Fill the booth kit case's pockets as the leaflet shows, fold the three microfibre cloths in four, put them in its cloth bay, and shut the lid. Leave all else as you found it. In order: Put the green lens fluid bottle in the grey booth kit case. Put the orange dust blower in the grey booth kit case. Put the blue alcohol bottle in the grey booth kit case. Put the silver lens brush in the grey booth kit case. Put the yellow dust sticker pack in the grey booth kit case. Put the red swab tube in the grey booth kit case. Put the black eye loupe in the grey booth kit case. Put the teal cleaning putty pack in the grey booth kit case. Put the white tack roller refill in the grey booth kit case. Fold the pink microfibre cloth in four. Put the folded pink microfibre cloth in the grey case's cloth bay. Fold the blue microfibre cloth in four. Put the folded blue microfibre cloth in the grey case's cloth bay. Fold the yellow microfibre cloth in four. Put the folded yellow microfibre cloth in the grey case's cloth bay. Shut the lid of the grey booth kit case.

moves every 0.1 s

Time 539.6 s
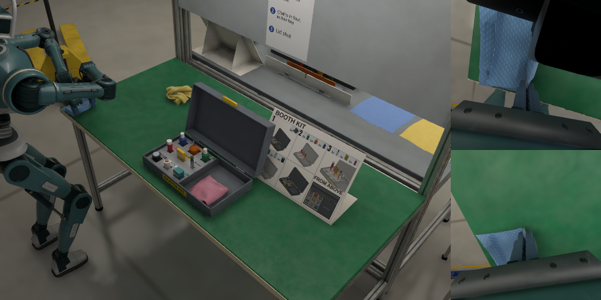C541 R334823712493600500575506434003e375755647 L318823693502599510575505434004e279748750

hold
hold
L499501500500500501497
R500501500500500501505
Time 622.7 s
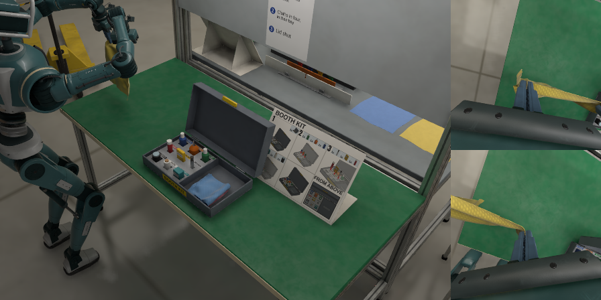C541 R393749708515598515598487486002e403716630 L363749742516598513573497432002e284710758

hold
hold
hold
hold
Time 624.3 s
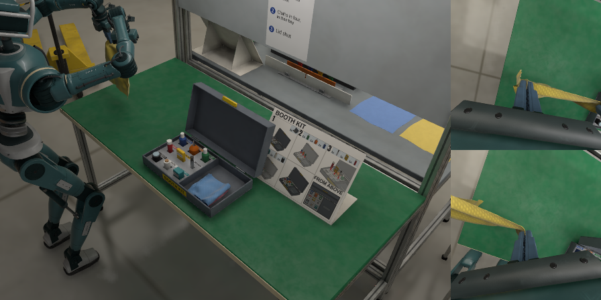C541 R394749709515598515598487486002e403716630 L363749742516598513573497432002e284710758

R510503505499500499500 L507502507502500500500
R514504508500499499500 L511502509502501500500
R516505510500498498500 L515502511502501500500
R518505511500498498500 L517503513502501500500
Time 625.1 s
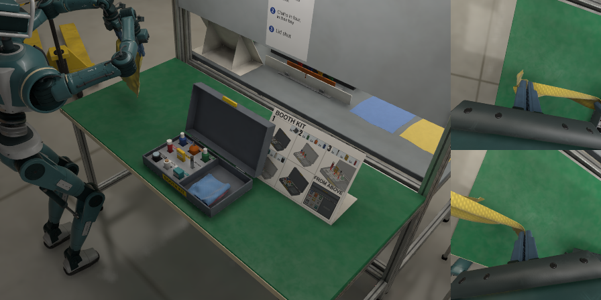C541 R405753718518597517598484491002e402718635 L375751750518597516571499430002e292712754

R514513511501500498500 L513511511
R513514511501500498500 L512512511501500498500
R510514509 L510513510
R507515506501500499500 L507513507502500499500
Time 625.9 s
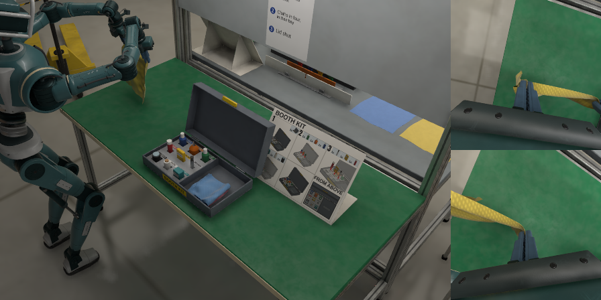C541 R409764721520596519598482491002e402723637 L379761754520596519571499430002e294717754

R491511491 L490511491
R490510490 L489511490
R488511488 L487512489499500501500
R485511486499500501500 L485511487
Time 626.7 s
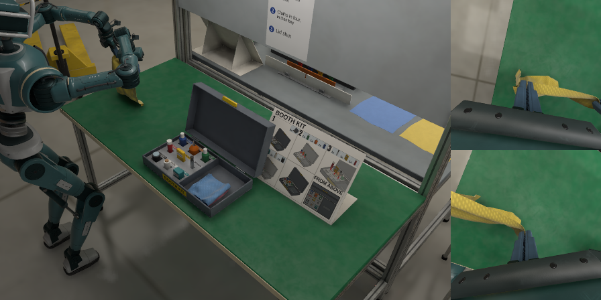C541 R397773710518597517598483491002e405727629 L367770742519597517571499430002e286720759

R483510483498501502500 L482510484499500502500
R483509484 L482510485498500502500
R483509484498500502500 L482510484e493500503
R483509484 L482509484499500502500
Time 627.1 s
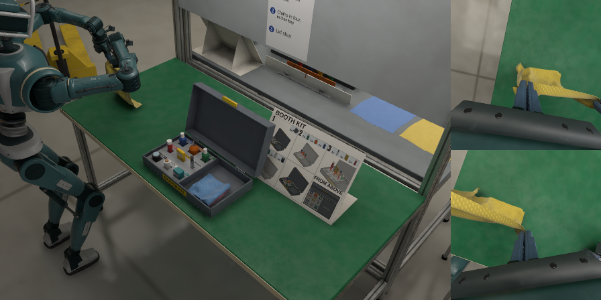C541 R390776703516597515598485491002e407729625 L359774736517597515571499430002e283721761

R483509484498500501500 L482508484499500502500
R483509484498500501500 L482509485499500502500
R483509484498500502500e502501492 L482509485499500502500
R483509484 L483509485498500502500
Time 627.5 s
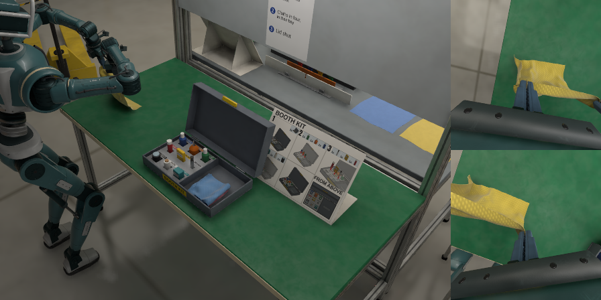C541 R383780696514598514599487491002e407731622 L352778729515598514571499430002e280722762

R483509484498500502500 L483510484498500502500
R483510484498500502500 L482511484498500502500
R483511484497500502500 L482510484498500503500
R483511484497500502500 L482510484
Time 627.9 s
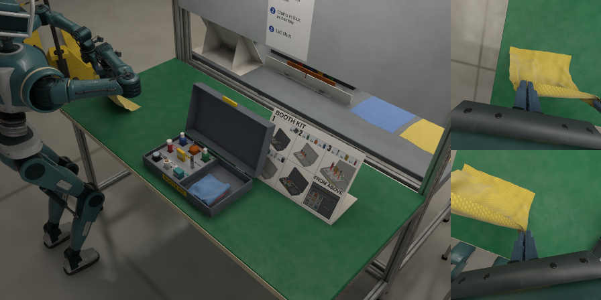C541 R376784691512599511599489491002e408732620 L346782723512599511571499430002e279724763

R483510484498500502500 L482510484498500503500
R483510485498500502500 L482511485
R483510485498500503500 L482510485498500503500
R484510485497500503500 L483510485498500503500
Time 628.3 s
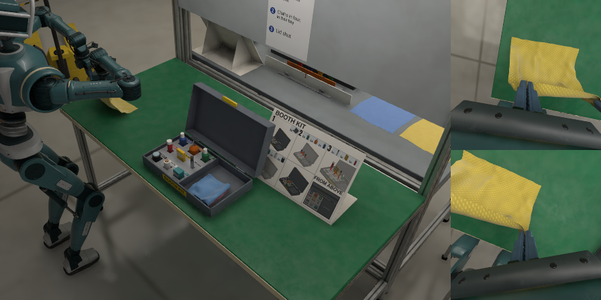C541 R368789683508599508599492492002e408735618 L337786716508599508572499430002e278726763

R485510486497500503500 L485509486498500503500
R486509487497500502500 L486509487498501503500
R487508488497500502500 L486509488497501503500
R487508488497500503500 L486509488497500503500
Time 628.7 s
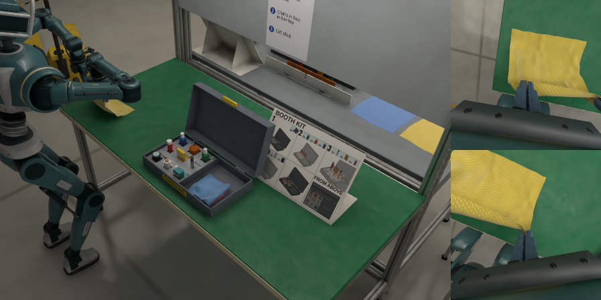C541 R362792678505600504600495492002e408737618 L332790710505600504571500430002e278729763

R488509488497500503500 L487509489497500503500
R488509488498500503500 L487508489498500503500
R488508489498500503500 L487508489498500503500e502502499
R488508489497500503500e500502500 L487508489498500503500
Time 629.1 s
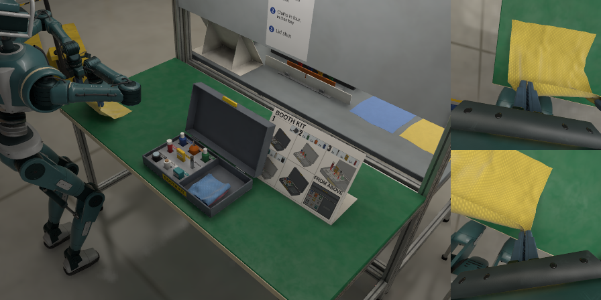C541 R357796673500600501600500492002e408740617 L326794705501600501571500430002e278731763

R489507490497500502500 L489507490497500503500
R491506491498500502500 L490506491
R493505493498500502500 L493505494499500502500
R496503496 L496503496
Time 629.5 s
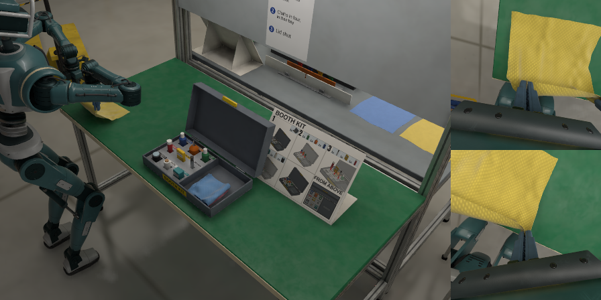C541 R354798670497600498600502492002e408741617 L323796702498600498571500430002e279733763

L498501499499500501500
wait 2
L500500500
hold
R501500501 L501500501
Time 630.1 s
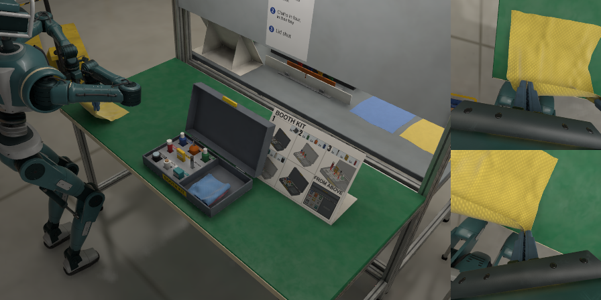C541 R353799670497600498600502492002e407741618 L322796702497600497571500430002e279733763

R502501503499500501500 L502500503500500501500
R505501506498499502500 L504501507499499502500
R507501509498498503500 L505501510498498503500
R508501512498498503500 L507501511497498503500
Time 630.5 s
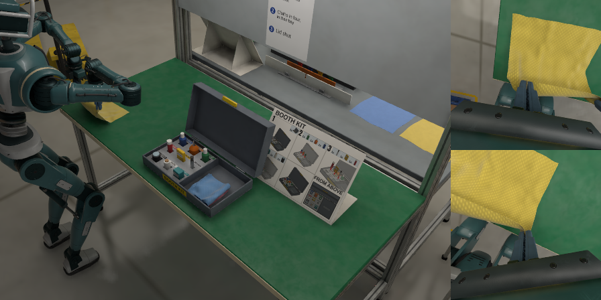C541 R356799673494600495600505494002e407742618 L324797705495600495573501431002e278733763

R509501513497498503500 L508502512497498503500
R510502513497497503500 L509503514498498503500
R510503514498497503500 L509503514498497503500
R510504514499498502500 L509504513499497503500
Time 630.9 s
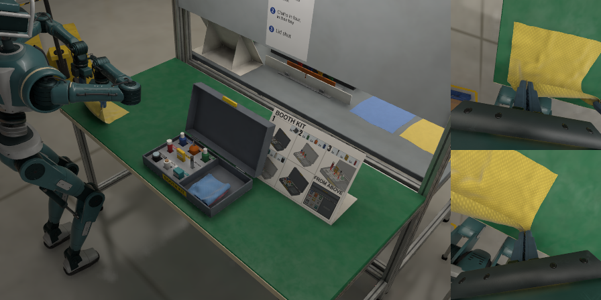C541 R359800678491599492600509497002e407742621 L328797709491599491575501434002e276734764

R510504514499498501500 L509505513499498502500
R510505514500497501500 L509506513500498501500
R510506514 L509507514500497500500
R510507513501498500500 L509508513
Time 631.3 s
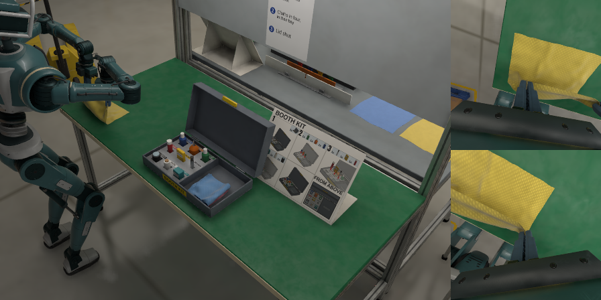C541 R364802684489599491599511500002e406743624 L332800716490599490577502437002e276736764

R510508513501498499500 L508508513501498500500
R509508512501498499500 L508509512
R509509511501498499500 L508510512502498499500
R508510511502498498500 L507511511502498498500
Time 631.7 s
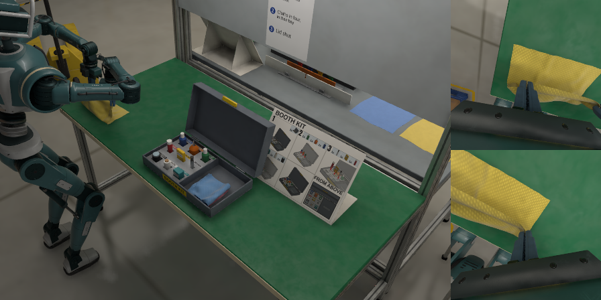C541 R367806690491599492599510503002e405745626 L335804721491599492579502439002e276737764

R508511511502499497500 L507512510502498497500
R507511510502499497500 L506512510503499498500
R507511510503499497500 L506513510503499498500
R507512510503499497500 L507514510503499497500
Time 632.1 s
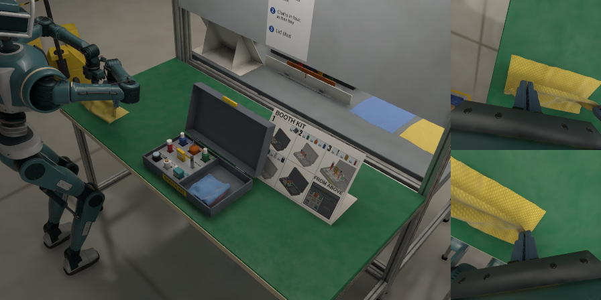C541 R370810694495600495600505505002e404746629 L338810725494600495580502440002e276739764

R507513510503499497500 L506515510503500497500
R507513509502500498500 L506515509502500497500
R506513507502500498500 L505515507502500498500
R505512506502500498500 L504513506502500498500
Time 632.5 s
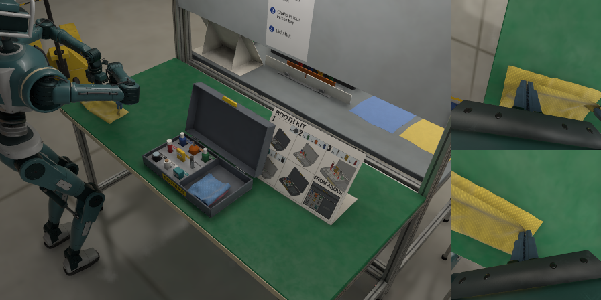C541 R373816697498600498600502506002e403748630 L340816728498600498580501440002e276742763

R503511504502500498500 L503512505502500498500
R502509503 L502510503
R502507502501500499500 L501508502501500499500
R502505502 L501505502e501499500
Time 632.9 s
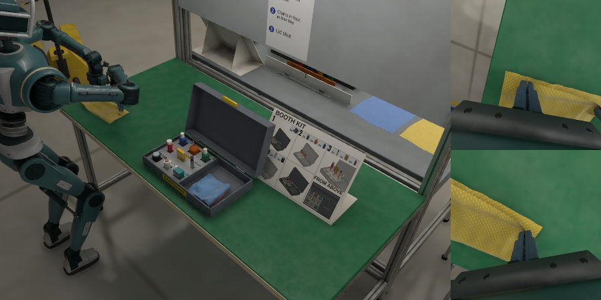C541 R374819699500600500600500506002e402750631 L341820729500600500580500440002e277744763

R501503501 L500503501e501499500
L500501501e501499500
hold
L500500500
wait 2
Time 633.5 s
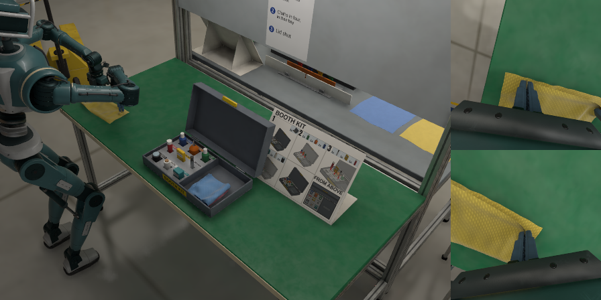C541 R374820699500600500600500506002e402751631 L341820730500600500580500440002e277744763

R501500501 L501500502
R501500503 L502500505
R501500505 L502500506
R501500504 L502500505
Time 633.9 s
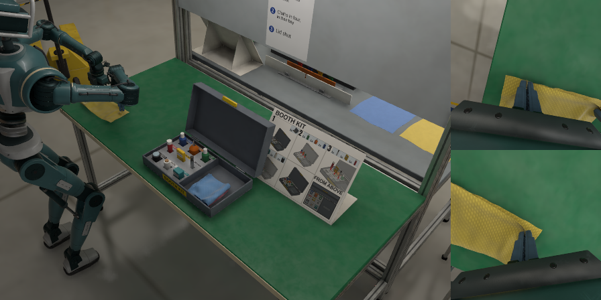C541 R374820700499600500600501506002e402751632 L342821731500600500580500440002e277744763

R501501502 L502502503
R501503500 L502503500
R501504499 L501504498
R502504498500500499510 L501504498500500500510
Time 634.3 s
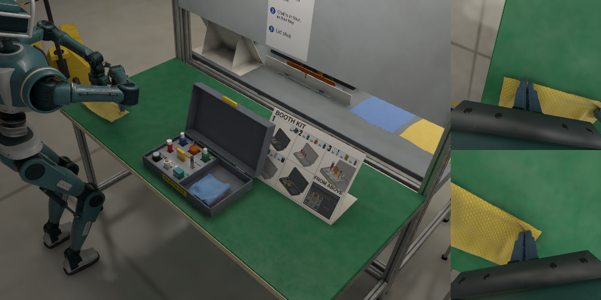C541 R375821701500600500600500506003e402751632 L343822731500600500580500440003e277744763

R502502499500500499506 L500503500500500500507
R502501500500500500504 L499501502500500500509
R502500500 L497500502
R503500500500500500507 L497500502500500500511
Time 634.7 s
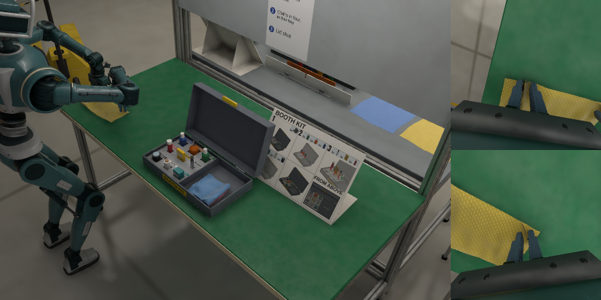C541 R376821700500600500600500506015e402751632 L342822732500600500580500440020e277744763

R503500500 L497500502
R503500500500500500506 L497500503500500500508
R503500500 L497500503
R503500500 L497500502
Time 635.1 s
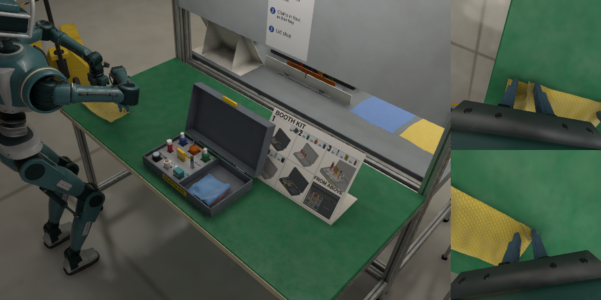C541 R377821700500600500600500506022e402751631 L341822733500600500580500440032e276744763

R506500501
R508500501
R510500501
R510500500
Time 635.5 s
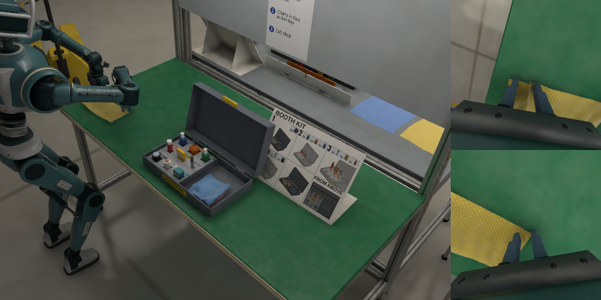C541 R380822701500600500600500506022e402751631 L341822733500600500580500440032e275744763

R510500500
R510501501
R510501501
R509501501
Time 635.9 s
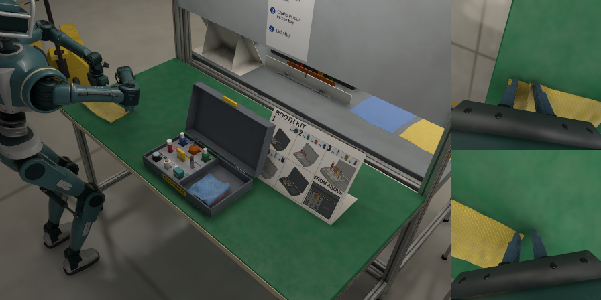C541 R384822701500600500600500506022e403751630 L341822733500600500580500440032e275744763

R506501500
L500498500
R498494500 L500492500
R496486500e502490501 L500486500
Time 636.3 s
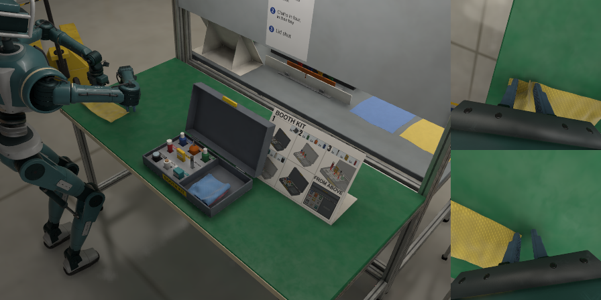C541 R385820701500600500600500506022e403751630 L341820733500600500580500440032e275744763

R495481500 L499483500
R495482499 L499483499
R495482500 L499483499
R496483500 L500484499
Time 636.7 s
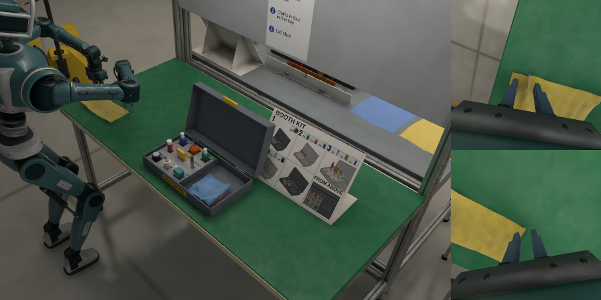C541 R383813701500600500600500506022e404746630 L340813733500600500580500440032e274740764

R497488500 L500490500
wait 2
L500500500
hold
R500500500500502500500
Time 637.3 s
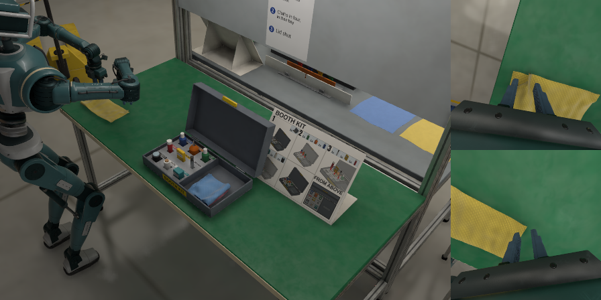C541 R382811701500600500600500506022e404745630 L340811733500600500580500440032e274739764

R499499501500504500505
R498498501500507501500
R497497502499511501510
R496496502499515501500
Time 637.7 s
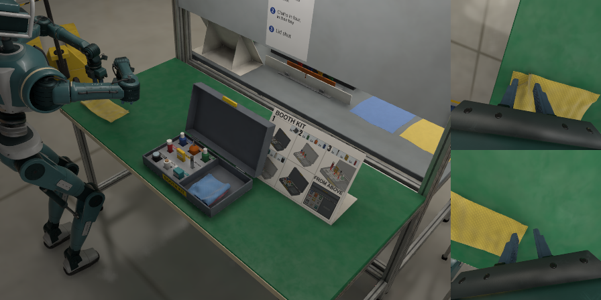C541 R382810701499600500600501496033e404745630 L340811733500600500580500440032e274739764

R495495503499516501505
R495495502499517501500
R495495502499517501506
R495495503499517501500
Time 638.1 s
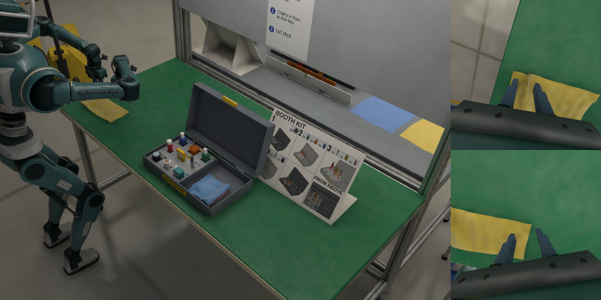C541 R380808702498600499596502472044e403745632 L340811733500600500580500440032e274739764

R495495503499517501505
R496495503499517502500
R496495502499517502505
R496496502499515501500
